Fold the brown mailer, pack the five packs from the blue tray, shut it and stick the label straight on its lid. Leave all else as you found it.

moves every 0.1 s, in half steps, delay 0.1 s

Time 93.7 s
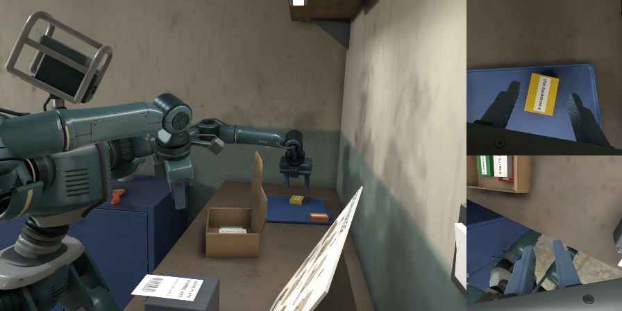C510 R473563463499591542536540416024e414523393 L560598625516587548595500469061e477545604

L502552500
L500542500500500500460
L500524500500502500460
L500508500500500500460
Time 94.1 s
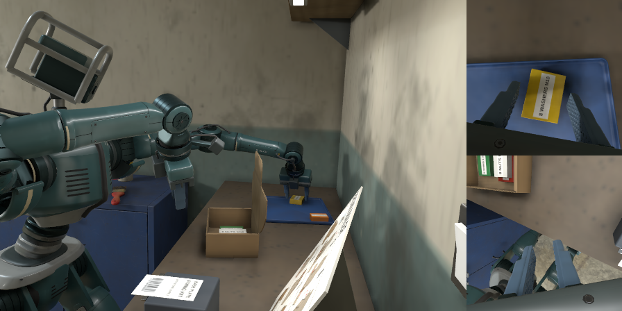C510 R473563463499591542536540416024e414523393 L560608625515586548595500469053e478549603

L500500500500500500460
L500500500500500500490
L500500500500500500490
L500496500500500500490
L500480500
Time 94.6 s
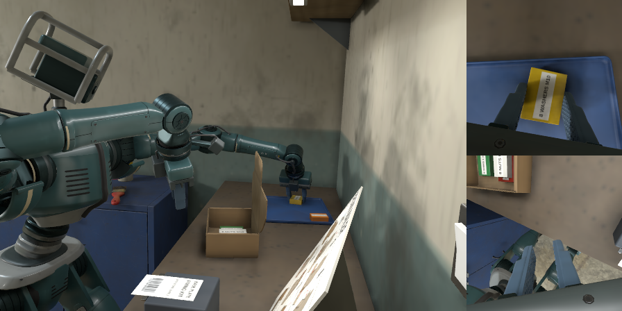C510 R473563463499591542536540416024e414523393 L560608625515587548595500469044e478549603

L500458500
L496440499500502500500
L489434496500506502500
L470442486497516504500
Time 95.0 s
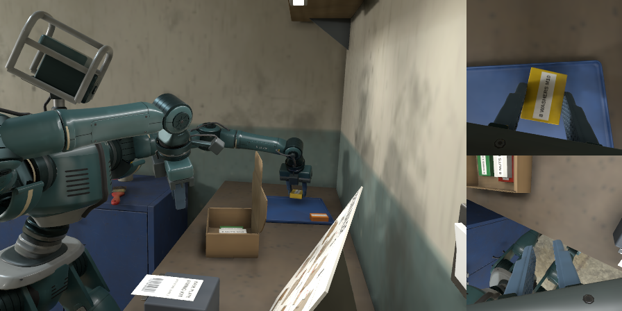C510 R473563463499591542536540416024e414523393 L560599625516587547595500468044e476544606

L447452472495530503500
L426468462493540505500
L413482455493544505500
L406492452495546505500
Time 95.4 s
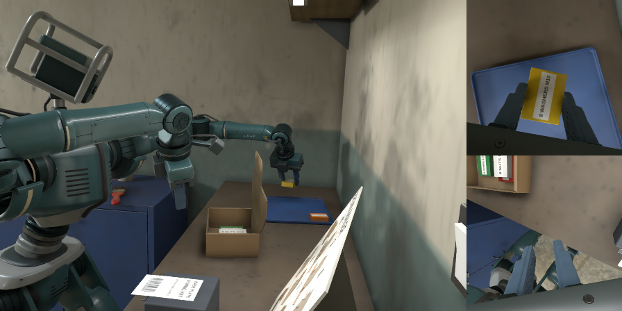C510 R473563463499591543536540416024e414523393 L548590618524589540585501447044e461542622

L401494446495550503500
L393492443498554502500
L390490442498554500500
L384490439500556498500
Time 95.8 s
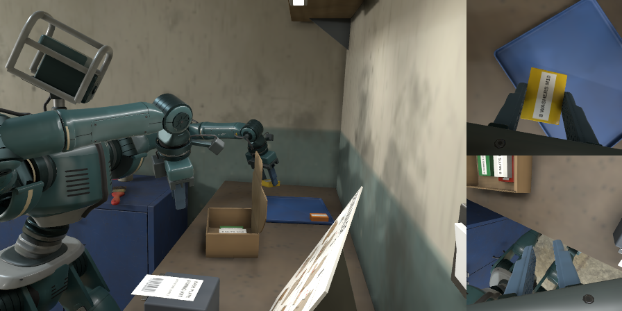C510 R473563463499591543536540416024e414523393 L528588607536589527560500420044e443549634

L381492436500560500500
L382492428497562505500
L393492416496558511500e461528508
L425496390498542510500e520494494
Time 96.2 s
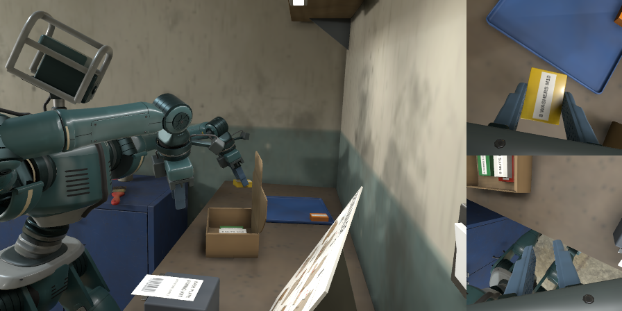C510 R473563463499591542536540416024e414523393 L504586592543590508522499403044e429557639

L457498366501524504500
L486500352504510503500
L501502349504504501500
L511506349502502490500
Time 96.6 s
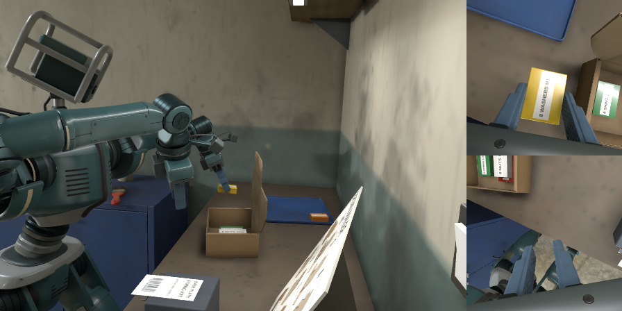C510 R473563463499591542536540416024e414523393 L497585565541591504507501400044e451543630

L518518357498500479500e618434388
L520562394495500483500e587476408
L519602441e556512440
L511594478
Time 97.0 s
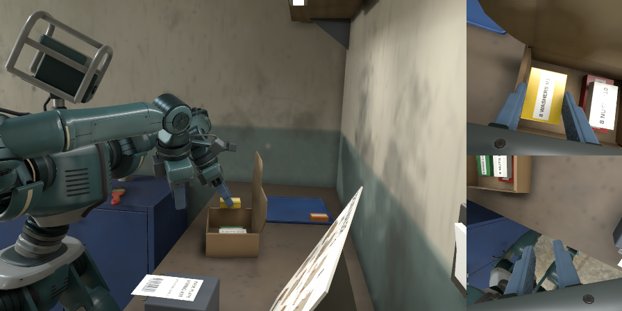C510 R473563463499591542536540416024e414523393 L501593540550586504507501400044e470537611

L504560493
L501524496
hold
hold
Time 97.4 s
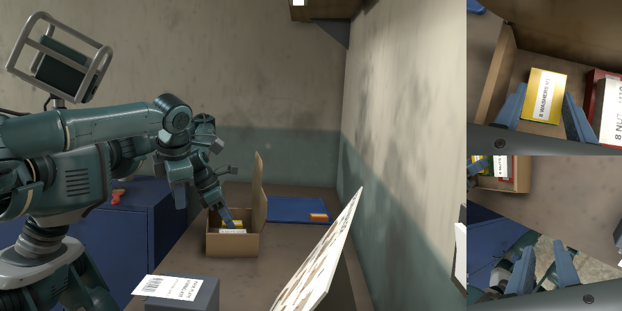C510 R473563463499591542536540416024e414523393 L502604538550586503507500400044e472539610

hold
L500500500500500500514
L500500500500500500511
hold
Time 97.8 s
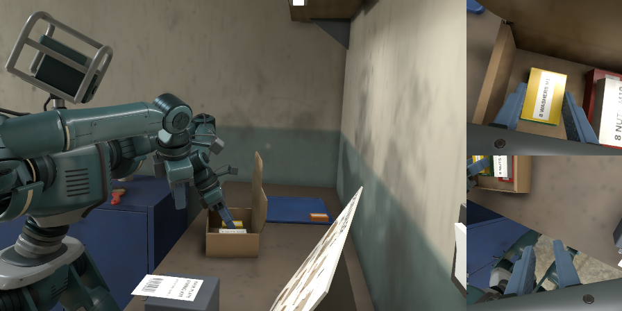C510 R473563463499591542536540416024e414523393 L502604538550586503507500400053e472539610

hold
L500488502
L498464502
L494440507
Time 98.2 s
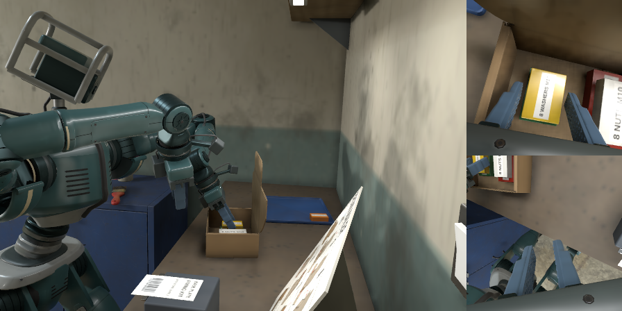C510 R473563463499591542536540416024e414523393 L502601538550586503507500400055e472538610

L492428521
L490434549501500506500
L484454585503500517500
L482472613502500521500
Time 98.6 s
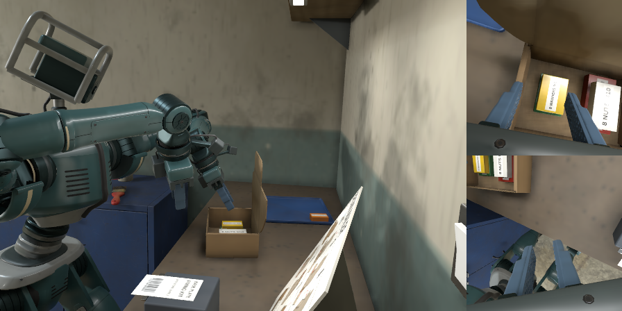C510 R473563463499590543536540416024e414523393 L499588548546589504507501400055e462538621

L483484629499500512500
L491490639497500504500
L502494648497500504500
L536498632498500500500
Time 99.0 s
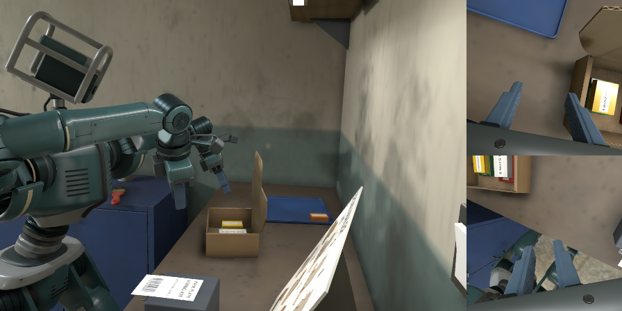C510 R473563463499590543536540416024e414523393 L496585576540592501506498400055e436553637

L587500602502500492500
L629502568506500493500
L651502542505500503500
L658500527502500509500e604438454
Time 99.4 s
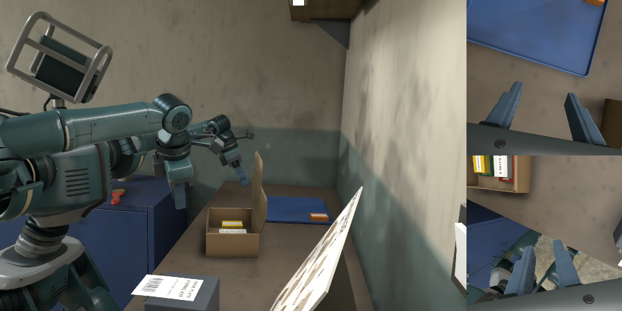C510 R473563463499591542536540416024e414523393 L519585593541591502505499400055e438552636

L653500520502500511500e608436441
L643498518502500509500e600440431
L634500514500500508500e598456421
L620504505501500506500e594468412
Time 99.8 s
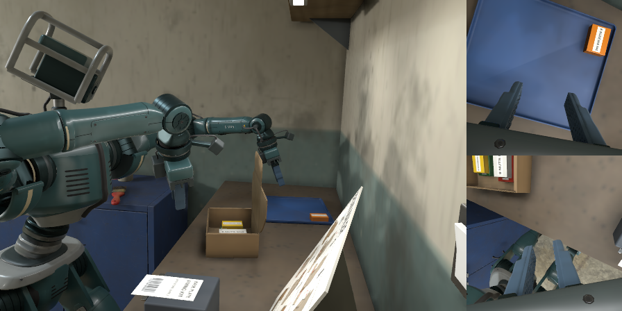C510 R473563463499591542536540416024e414523393 L548585598533594501505499400055e460540623

L604514473503500507500e593486399
L588522441503502507500e589496388
L564528419500502508500
L542528415501500506500
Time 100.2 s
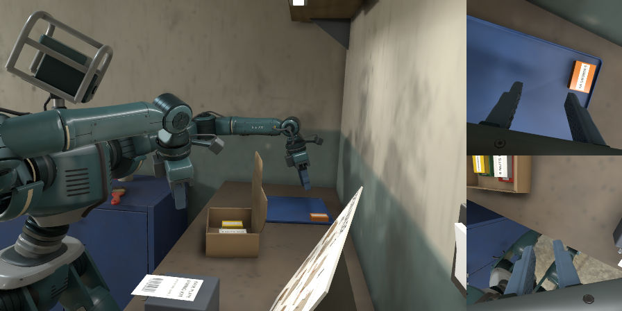C510 R473563463499591542536540416024e414523393 L566589589527596500504499400055e477539602

L528526424501500504500
L523522439501500504500
L513512466
L505506485
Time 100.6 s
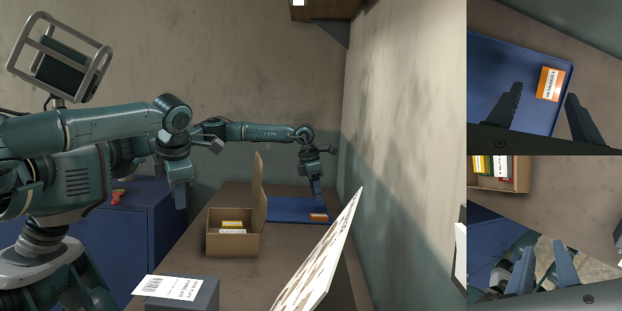C510 R473563463499591542536540416024e414523393 L571593576524597501504500400055e484541588

hold
hold
L501516496500502500500
L501532496
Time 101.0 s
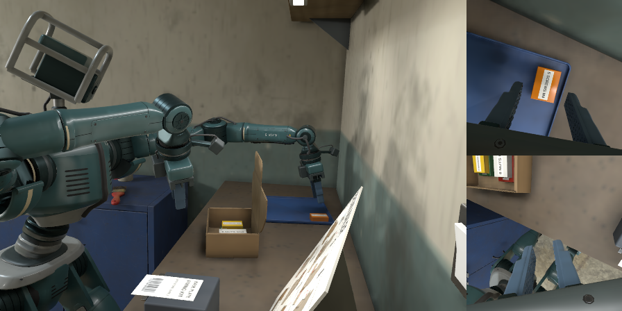C510 R473563463499591542536540416024e414523393 L571594576524597501504500400055e484542588

L501548494500502500500
L503552496
L503550496
L500540498500500500460
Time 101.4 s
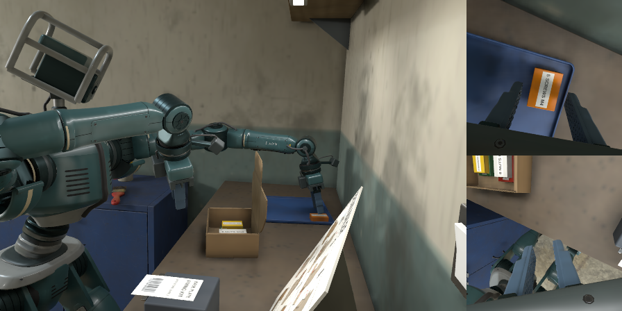C510 R473563463499591542536540416024e414523393 L572605575524597501503500400055e485546588

L500522500500500500460
L500508500500500500460
L500500500500500500460
L500500500500500500490
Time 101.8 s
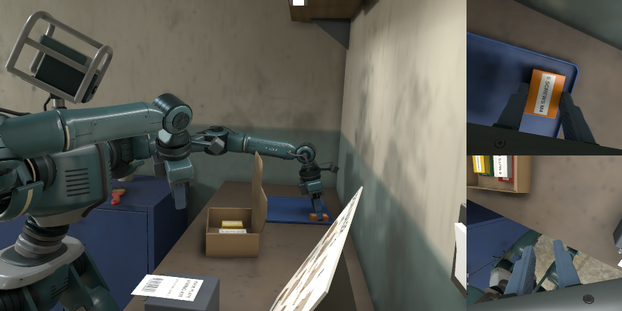C510 R473563463499591542536540416024e414523393 L572608575524597501503500400038e485548588

L500500500500500500490
L500496500500500500490
L500480500500500500490
L500460500
L497442504
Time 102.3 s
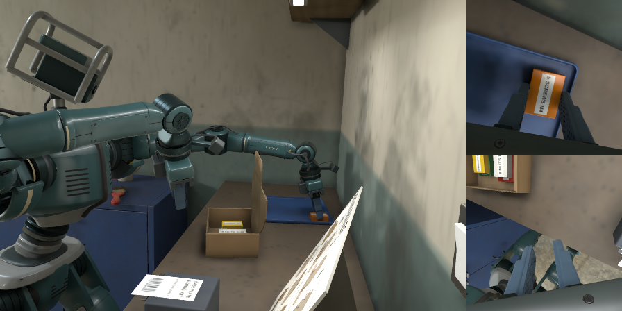C510 R473563463499591542536540416024e414523393 L572605575524597501503500400038e485546588

L496436511
L489440530
L483448552
L475462572
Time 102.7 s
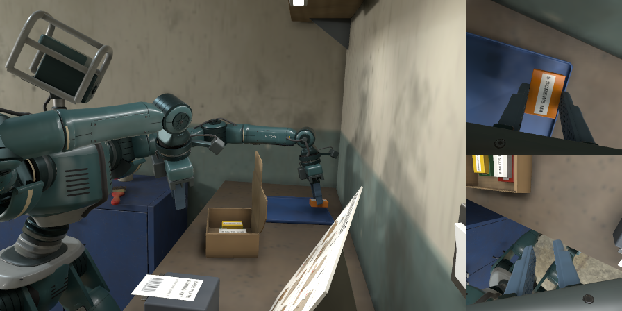C510 R473563463499591543536540416024e414523393 L570592579524597501503500400038e482540593

L468472585500498500500
L451480586
L432484571500498500500
L412488541500498500500e426496597
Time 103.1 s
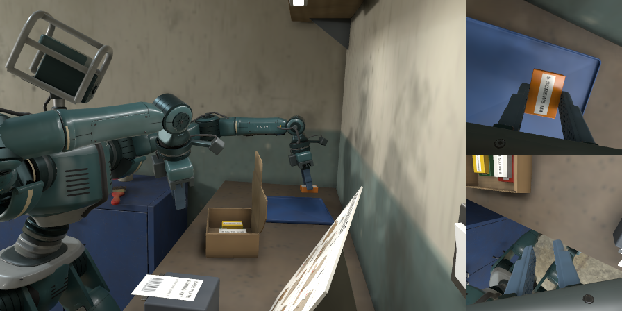C510 R473563463499591543536540416024e414523393 L561587596524597501504500400038e472539610

L398494509e422504588
L384500488500498502500e420518579
L375502482e420532571
L368500478500496502500e419540563
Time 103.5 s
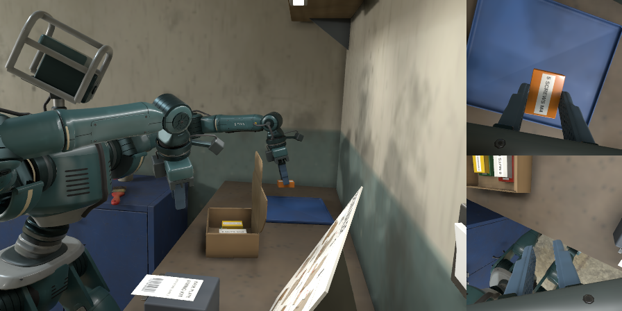C510 R473563463499590543536540416024e414523393 L539585597525597501505500400038e454542627

L364500477
L362502477
L363502473500498502500
L383500443
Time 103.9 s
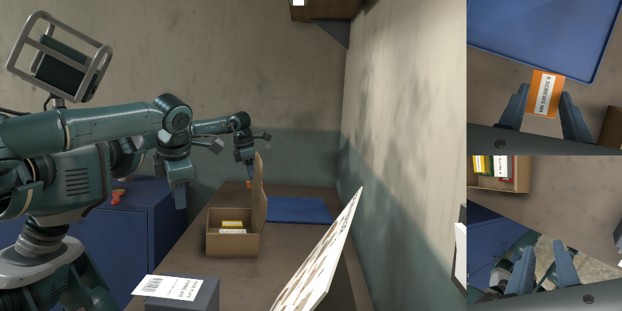C510 R473563463499591543536540416024e414523393 L511585592525597502507500400038e437552637

L414500404
L451500371
L484500354e602426444
L506500346e617410418
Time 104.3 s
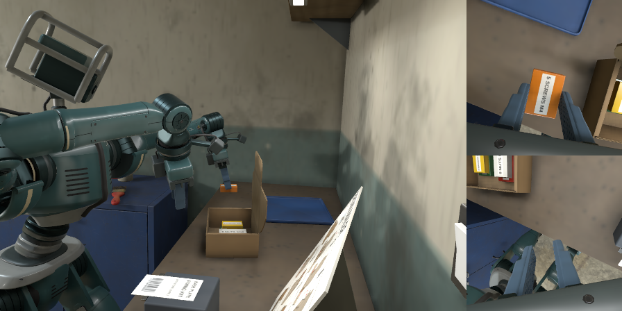C510 R473563463499591542536540416024e414523393 L496585571525597502508500400038e448545632

L517500350e613418399
L519532371e594448403
L519570402498500502500
L514576444
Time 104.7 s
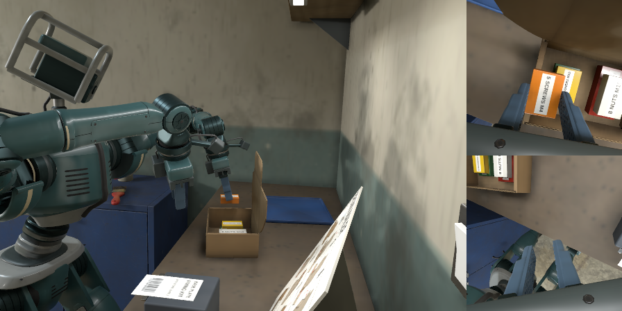C510 R473563463499591542536540416024e414523393 L499589543524597503508501400038e468533613

L507556477
L501528494
hold
L500502498
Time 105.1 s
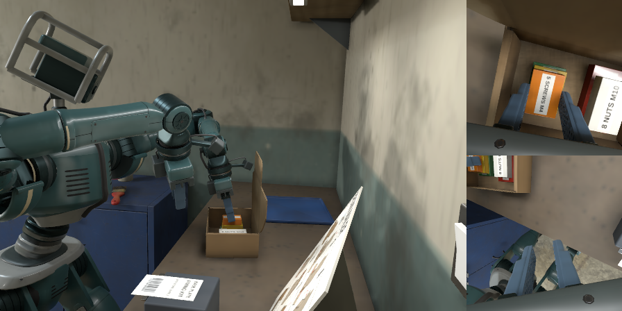C510 R473563463499591542536540416024e414523393 L501599539524597502508500400038e471535611

hold
L500502498500500500515
L500502498500500500512
hold
L502500500
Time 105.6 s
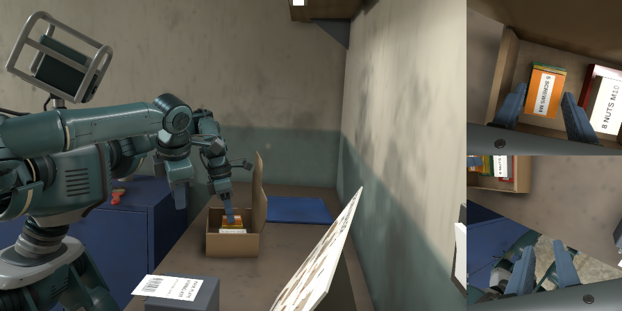C510 R473563463499591542536540416024e414523393 L501599538524597502508500400050e471535610

R500500500500502500506 L502498500
R502500492501516504500 L498476500
R502500482499534512500 L496446499500500500480
R502498470500552518500 L496414497498508502500
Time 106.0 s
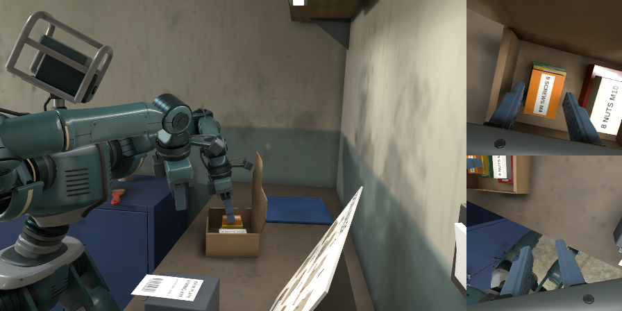C510 R473563462501590543528541413030e413523393 L500596539524597502508500400045e470534611

R505496464501568523500e471486492 L497392493493516505500e481468510
R507498457502582527500e465482491 L498376489481540510500e473476521
R506498452504590529500e463484490 L501366486472564519500e475488523
R506498450508596530500e463488490 L503368486465574521500e487496514
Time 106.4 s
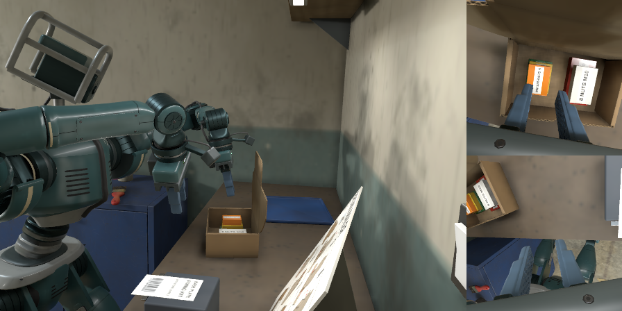C510 R474562454507591541475542413030e406520390 L500573537518598488488490401030e465529614

R509498449510598531500e463488490 L501376486465574519500e501492494
R507498446512600531500e465490493 L501394488470564516500
R507498448512598531500e468490495 L500416490477552513500
R506498452513590527500e472492496 L500450492486532509500
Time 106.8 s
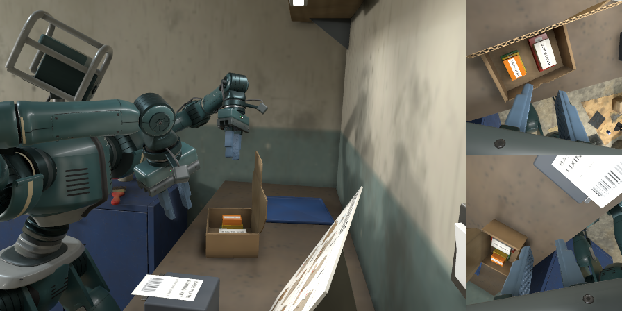C510 R476562443516591540417534456030e399518389 L500548534493592462447465423030e467527612

R507498458513580523500e475494495 L501482496
R505498464514568519500e478492497
R504498472511554517500e484494499
R504498482506534509500
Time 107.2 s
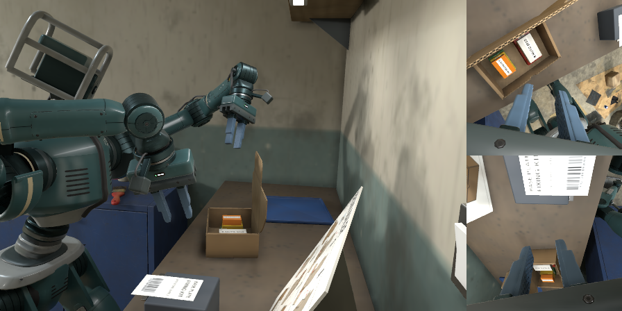C510 R478561435522590538402520510030e394517388 L500544534487590459441460430030e467527611

hold
R500500500
hold
hold
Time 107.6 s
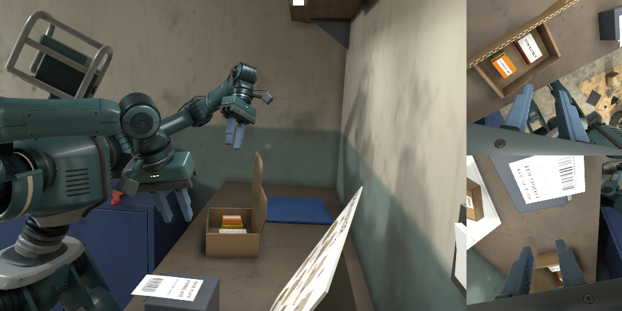C510 R478561433523590537403517520030e394517388 L501544534487591460441460430030e467527611

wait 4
B499500503
B496500513
B492499528
B488498545
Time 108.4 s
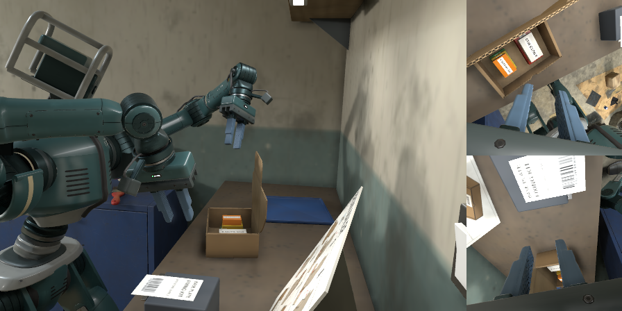C510 R479561436522590537403517517030e397517389 L499544536488591459443460428030e462527614

B485498558
B483498567
B482497571
B482497570
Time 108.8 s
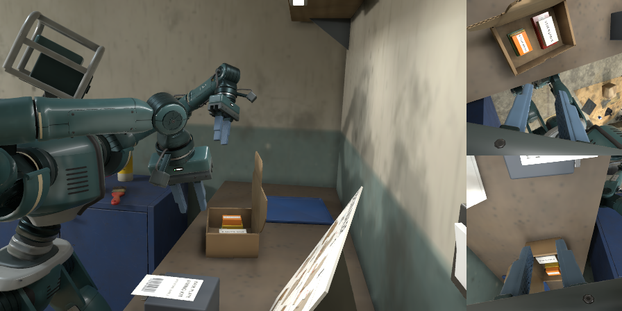C510 R484561455516590541401517500030e413517395 L487544557495591458456460420030e436527628

B484497564
B486498554
R500500500 B490499540
B494499522
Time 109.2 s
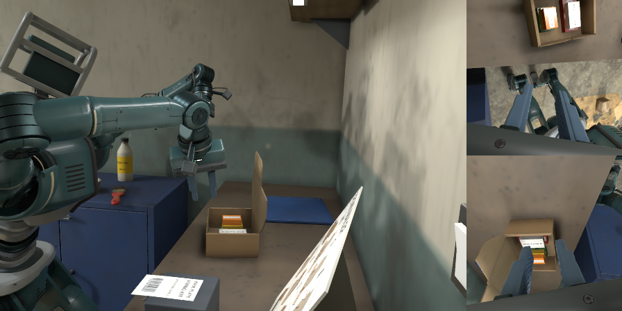C510 R486561474508590542403517483030e425516402 L471544576503590457470460413030e410527636

hold
hold
hold
hold
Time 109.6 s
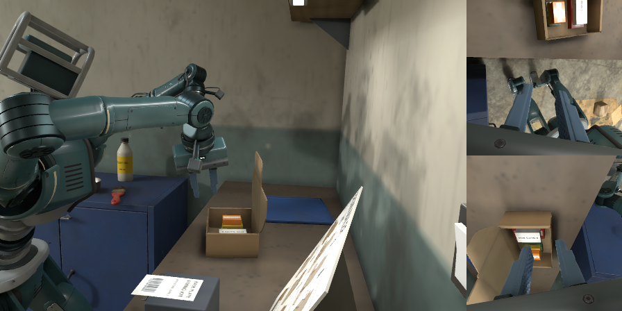C510 R486561477507590543403517481030e426517402 L469544578504591458473460412030e408527636

hold
hold
R508498502505512513500 L509504498499492506506
R515496505511526527500 L517510497498482512500
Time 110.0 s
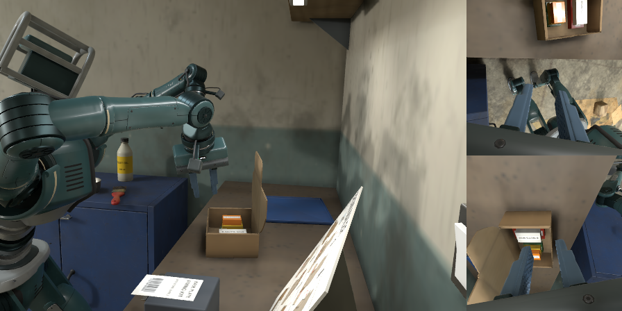C510 R486561477507590543403516481030e427517403 L469544578504591458473460412030e409527636

R523494507515538538500 L528514496496474518500
R525492507519546547500 L531516496496468520500
R529492508521552554500 L536518495493462523500
R532492511524558560500 L540520494493458525500
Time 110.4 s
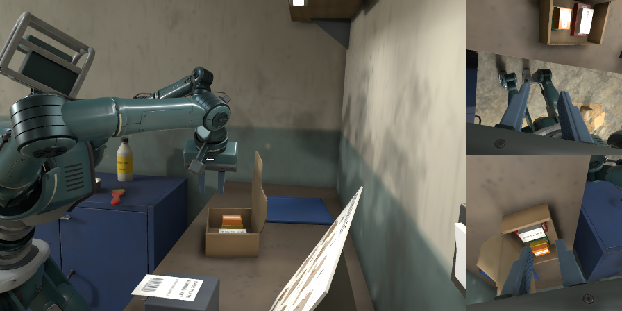C510 R491560478495585553401487511030e433518407 L474547577501590455496456411036e413527634

R536490512527566567500 L544524493494456527500
R540488513528570569500 L547524491494454529500
R540488513529572574500 L549526492493450531500e527496477
R542488515531574578500 L551526492491446533500
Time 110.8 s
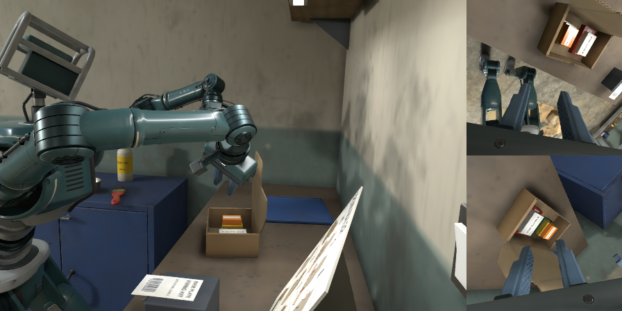C510 R499557481487568572434440545030e438522410 L484552576498587451535454418036e419527629

R544488515527570583500 L551526490491446533500
R544486515524562591500e525534509 L553528491491446533500
R543488517522546599500e540536531 L553528491493446533500
R541490519521536605500 L551526490493446533500
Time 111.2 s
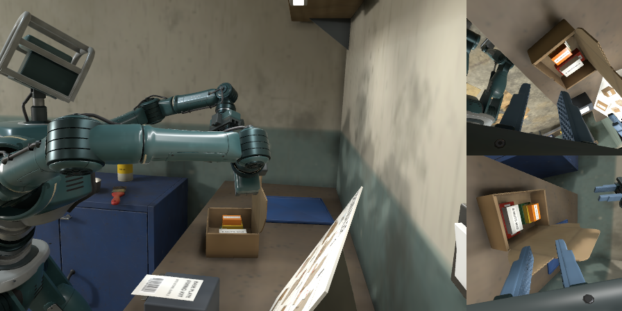C510 R507554485489546588507412547030e443528413 L494558574498583444573463442036e426528624

R537492526521530605500 L549522490493448533500
R533492529522528601500 L550520488491450531500
R527496528519524594500 L546516485492454527500
R522498529518524590500 L543512482494456527500
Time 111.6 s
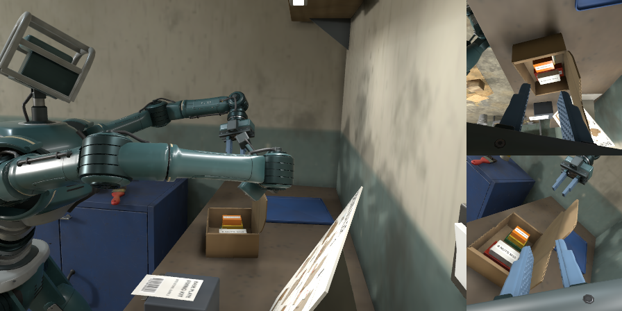C510 R515552490483522596574439527030e451535422 L505562572500579439595481476036e432530618

R518498530516522579500e507512506 L539506482495460523500
R515498526516520571500e500506498 L533504480495466522500
R512500521512516558500e499504496 L526504485496472518500
R508502518509512547500 L521504488497478514500
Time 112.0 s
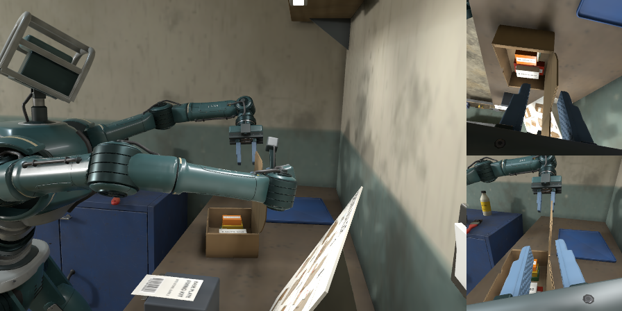C510 R518552496490504599599487510030e452537422 L512564568504577437600498503036e437531612

R504500509505506526500 L511500494498486508500
R502500502
hold
hold
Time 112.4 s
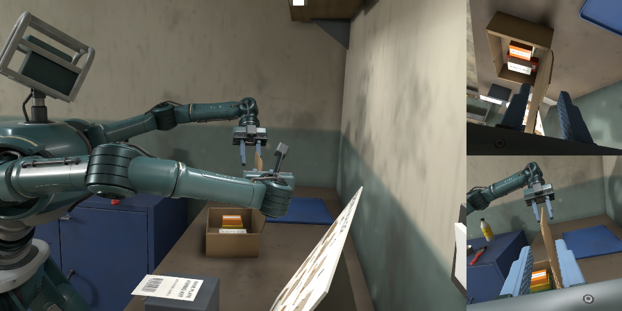C510 R519552498494500600600503506030e452538422 L514564567505577436599503512036e438531611

hold
L500500500
L502500500
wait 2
L500500498
hold
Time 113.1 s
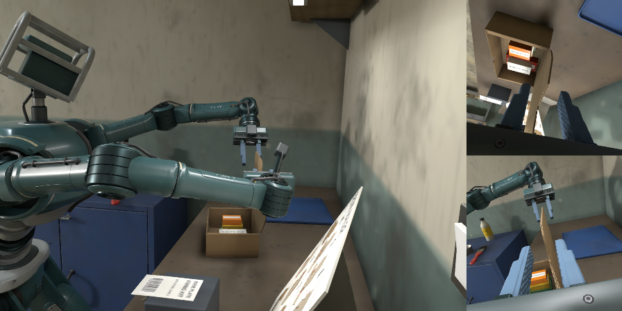C510 R519552498494500600600502506030e452538422 L515564567505577436599503512036e438531611

hold
R500500518 L503520484
R500498539 L505538468
R500498549 L507550458e508512491
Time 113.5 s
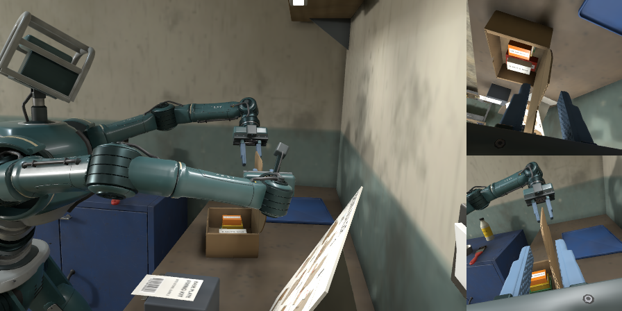C510 R519552500494500600600502506030e453538423 L515567565505577436599503512036e438532610

R501498543500502502470 L508544463500500500464
R501498527 L503528476
R500500510500500500500
L500500500
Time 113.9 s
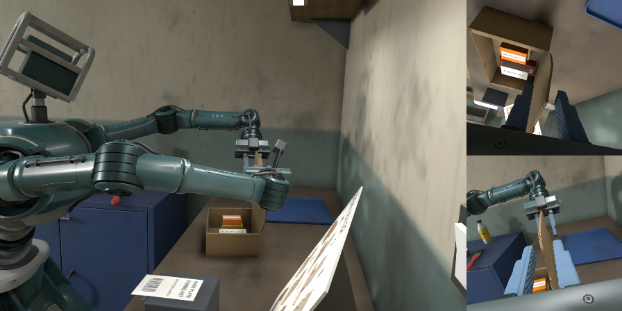C510 R519552508494500600600503506015e454537425 L516574559505577436599503511020e440534609

hold
hold
R498500500501500496500
R490500500502500472500
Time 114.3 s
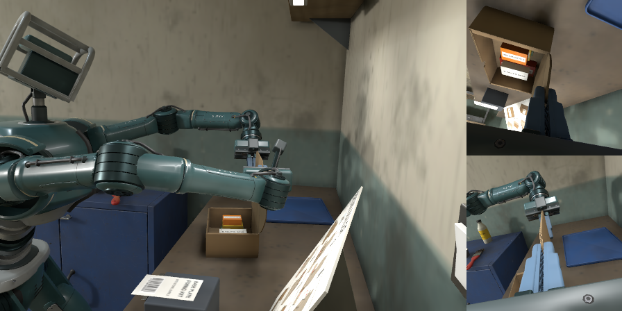C510 R519552508494500600600503506002e454537425 L516574559505577436599503511002e440534609

R482502498502500441500
R474508499504500415500e486508470
R470514498503500396500
R472520498503498388500
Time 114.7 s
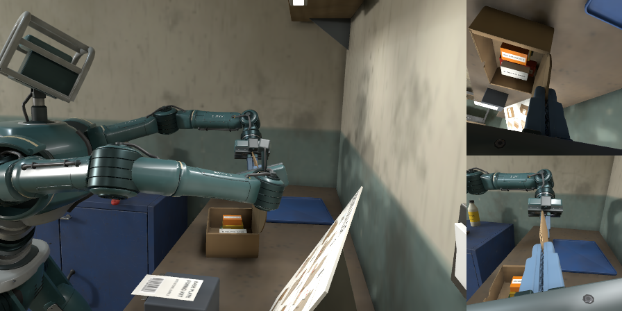C510 R515553507495500600591458505002e451539419 L516574559505577436599503511002e440534609

R476526499502498384500
R482532498502498382500e492536480
R486534499504498384500e495534487
R494536499504498384500
